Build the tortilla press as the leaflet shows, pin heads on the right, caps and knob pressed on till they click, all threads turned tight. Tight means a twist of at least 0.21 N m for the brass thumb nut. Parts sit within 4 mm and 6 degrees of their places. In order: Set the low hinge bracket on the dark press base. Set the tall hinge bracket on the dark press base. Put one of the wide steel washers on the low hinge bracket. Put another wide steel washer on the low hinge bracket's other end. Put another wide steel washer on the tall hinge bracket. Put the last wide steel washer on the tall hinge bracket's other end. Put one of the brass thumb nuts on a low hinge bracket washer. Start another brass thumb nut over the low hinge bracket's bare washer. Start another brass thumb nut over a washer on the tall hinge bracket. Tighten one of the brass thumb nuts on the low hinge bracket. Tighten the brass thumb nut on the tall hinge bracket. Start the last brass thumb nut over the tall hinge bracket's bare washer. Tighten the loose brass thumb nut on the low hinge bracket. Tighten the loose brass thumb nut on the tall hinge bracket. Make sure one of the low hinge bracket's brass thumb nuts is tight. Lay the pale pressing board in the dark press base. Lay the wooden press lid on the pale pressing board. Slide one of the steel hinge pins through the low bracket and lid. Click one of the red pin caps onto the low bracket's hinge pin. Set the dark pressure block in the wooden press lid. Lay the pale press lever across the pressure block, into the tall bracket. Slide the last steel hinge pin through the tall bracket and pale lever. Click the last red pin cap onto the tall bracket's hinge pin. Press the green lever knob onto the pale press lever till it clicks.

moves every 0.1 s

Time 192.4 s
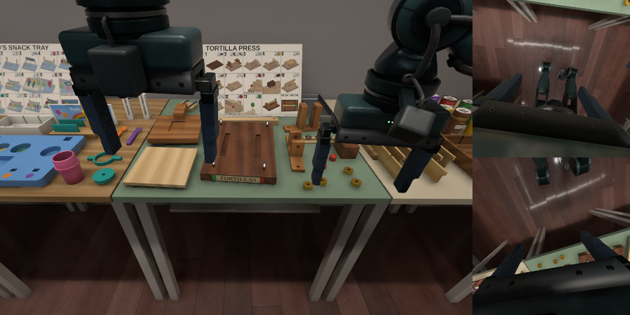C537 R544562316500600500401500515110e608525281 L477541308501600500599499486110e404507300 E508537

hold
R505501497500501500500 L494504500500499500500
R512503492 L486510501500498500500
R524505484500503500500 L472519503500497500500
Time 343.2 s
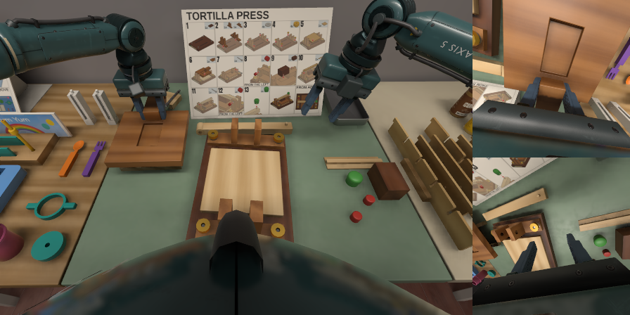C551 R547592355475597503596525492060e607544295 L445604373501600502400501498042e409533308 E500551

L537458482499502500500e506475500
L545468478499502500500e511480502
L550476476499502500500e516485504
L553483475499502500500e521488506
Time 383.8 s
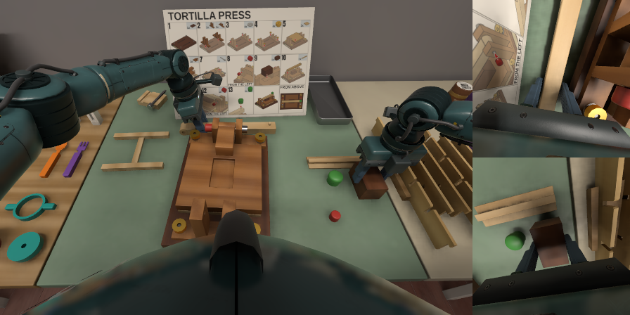C551 R580621330500600500600500501049e624549272 L476625380526597501501500400036e432552314 E500551

hold
hold
hold
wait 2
R499491500
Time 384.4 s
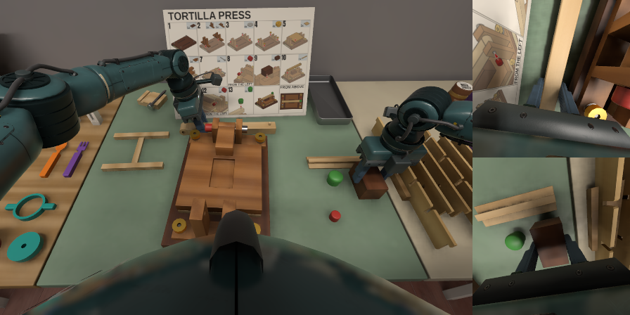C551 R580621330500600500600500501049e624549272 L476625380526597501501500400030e432552314 E500551

R497481500
R488475499500501500500
R475473499
R459475498499501500500
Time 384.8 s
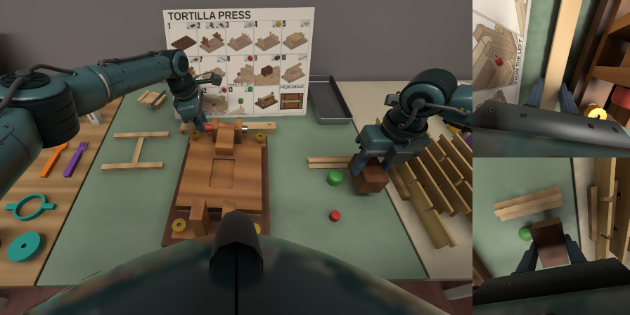C551 R574611330500600500600500500049e623547274 L476625380526597501501500400030e432552314 E500551

R447479497499501500500e480497532
R443482498500501500500e475495536
R442483497500501500500
R442483496500502500500
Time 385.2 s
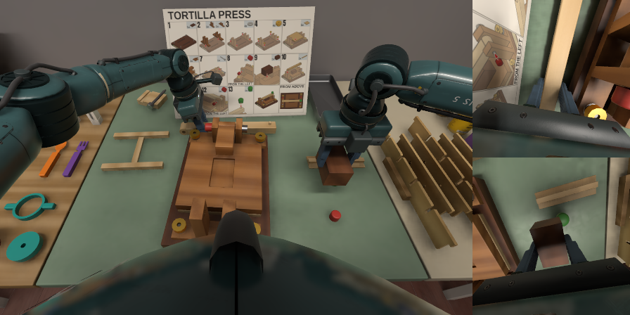C551 R550602329500600499600500498049e613545289 L476624380526597501501500400030e431551314 E500551

R441482497
R441482497500501500500
R441483497500501500500
R442484497500501501500
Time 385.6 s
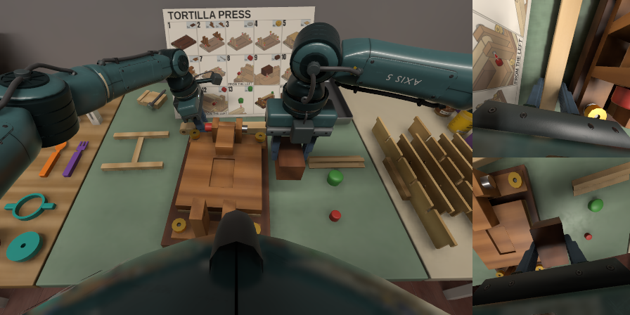C551 R523594327501600500600499496049e594543305 L476624380526597501501500400030e431551314 E500551

R442485497500501501500
R445491497500502500500
R450500497
R462513498
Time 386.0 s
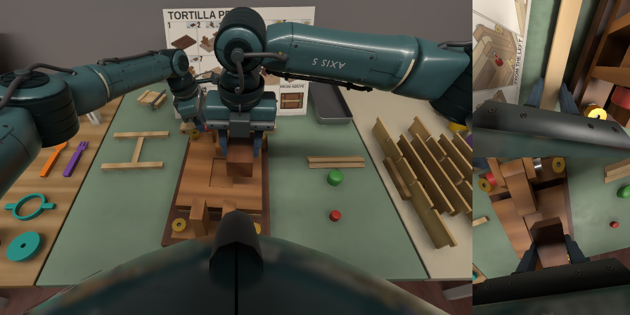C551 R499591326501600499600499493049e572542313 L476624380526597501501500400030e432551314 E500551

R474522499500501501500
R487522500
R496516500
R500508500
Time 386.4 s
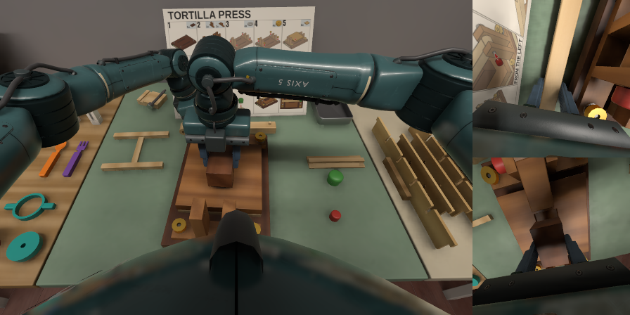C551 R492600326501600499600499492049e565546314 L476624380526597501501500400030e431551314 E500551

R500502500
R500500500
hold
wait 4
R500503505
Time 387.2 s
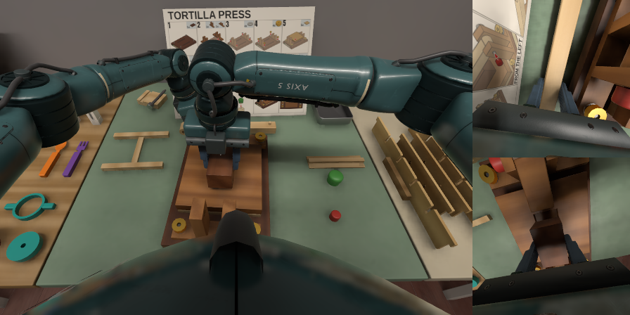C551 R492600326500600499600500493049e565547314 L476624380526597501501500400030e431551314 E500551

R500506509501500500500
R500506507
R500504504
R500503502
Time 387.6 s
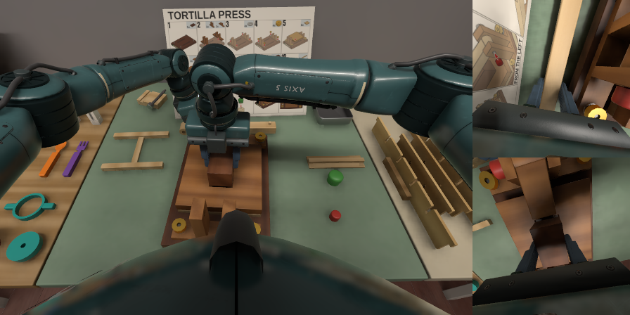C551 R492603329500600500600500493049e565548314 L476624380526597501501500400030e431551314 E500551

R500503501
R500504500
R500505500
R500505500
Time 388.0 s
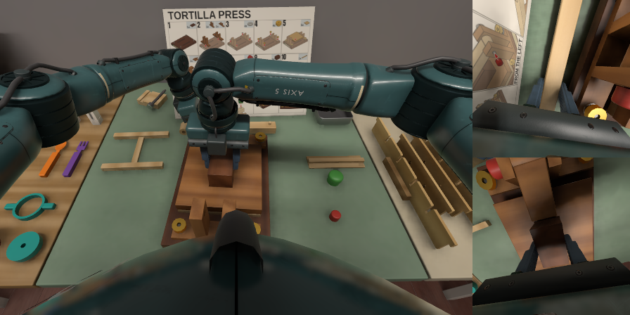C551 R492604329500600500600500493049e564549314 L476624380526597501501500400030e431551314 E500551

R500504500
hold
hold
R500502500500500500513
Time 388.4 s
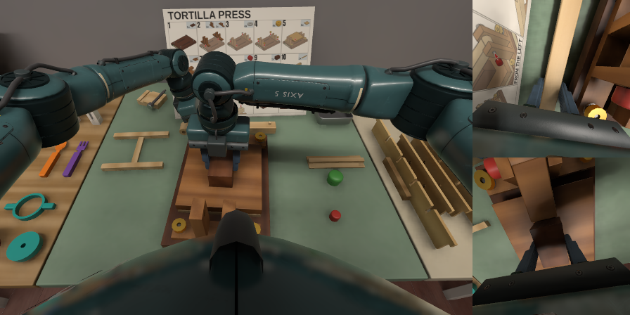C551 R492606329500600500600500493049e564549314 L476624380526597501501500400030e431551314 E500551

hold
hold
hold
hold
hold
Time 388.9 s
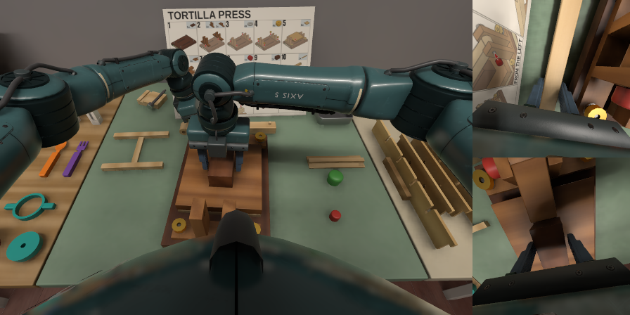C551 R492606329500600500600500493062e564549313 L476624380526597501501500400030e431551314 E500551

R500489500 L500491500500498501500e498490502
R501478500 L500478500499495501500
R507473503 L500460498499487502500
R515474507 L501447494499478503500
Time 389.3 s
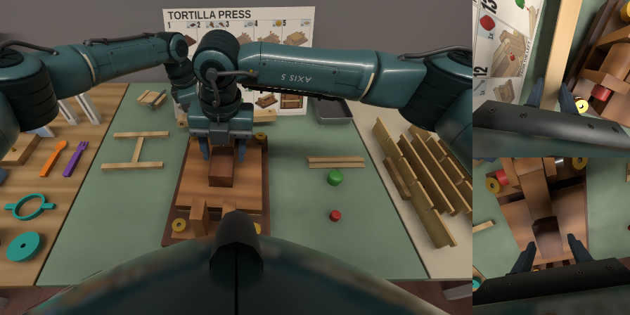C551 R494597330500600500600500493062e566545314 L476612379523597503517500401030e428544314 E500551

R532481514 L503443487499474503500e477455495
R548490521 L505446477499473502500
R557496526 L507454467499473502500
R559497527 L509463459500474502500
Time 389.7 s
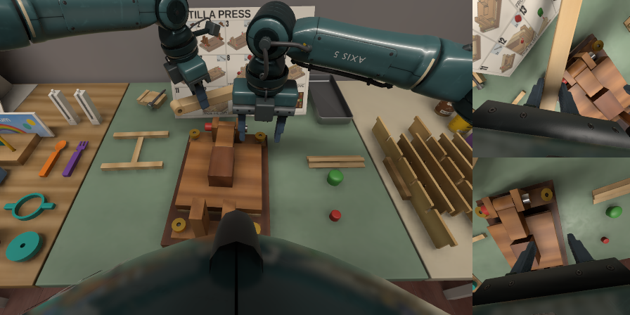C551 R515592340500600500600500493062e581542310 L479590367516598511555500417030e417525311 E500551

R560498527 L511475452501473501500e485466487
R559498527 L513484446501472500500e489469487
R555499526 L514492442501472500500e495473489
R549499523500500500500 L514497441502472499500e502475491
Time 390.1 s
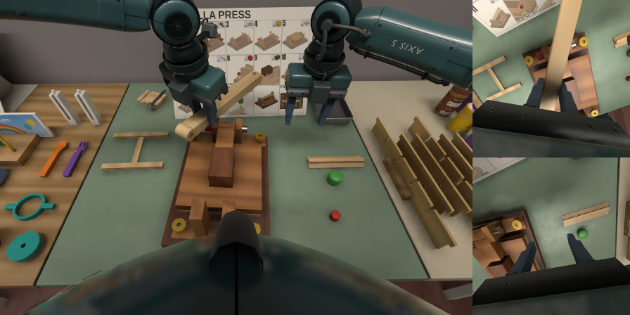C551 R541592351500600500600500493062e596542303 L484584342509598518585502447030e412511305 E500551

R535499516 L515499442503473499500e509476493
R521499509 L515500443503474498500e516478495
R509500504 L513502450503476498500e519481497
L510504460502480498500e520486499
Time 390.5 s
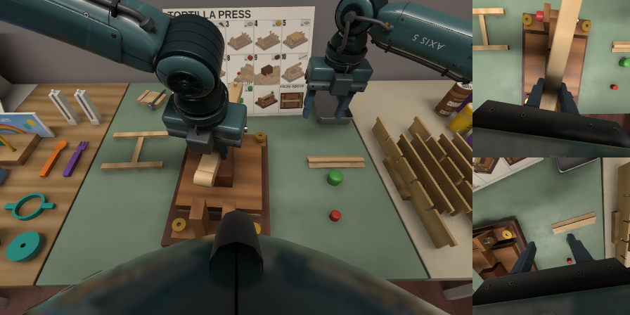C551 R549591355500600500600500493062e600541301 L489584319502597525599502483030e419501303 E500551

R500500500 L507508475502486498500
L504510488501492498500
L501507495500496499500
hold
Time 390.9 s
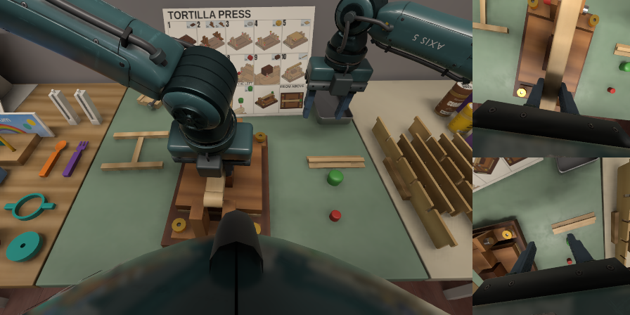C551 R549591355500600500600500493062e600541301 L491588313501597525600500494030e424500303 E500551

hold
hold
L501499501501500500500
hold
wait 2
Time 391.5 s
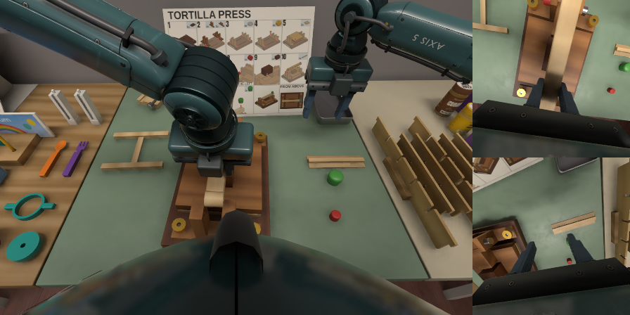C551 R549591355500600500600500493062e600541301 L491588314501597526600500494030e424500303 E500551

L499502498
L498505496500501499500
L499505496
L499503497
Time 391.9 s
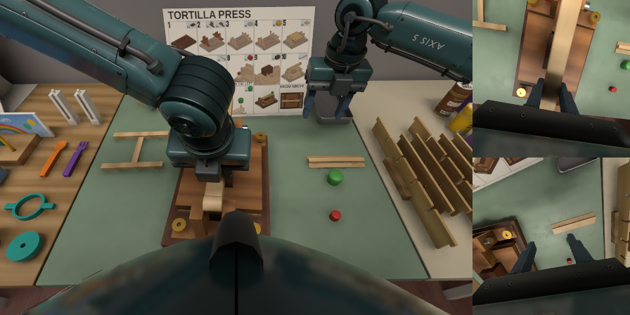C551 R549591355500600500600500493062e600541301 L490589312502597526600499494030e423500304 E500551

L500502499
L500502500
L500504500
L500506500
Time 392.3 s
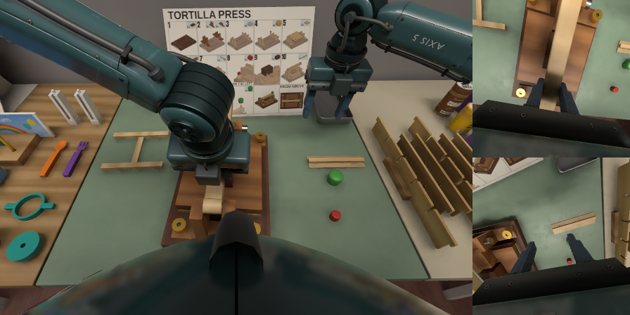C551 R549591355500600500600500493062e600541301 L490591312502597525600499493030e424501304 E500551

L500508500
L500510500
L500511500
L500510500
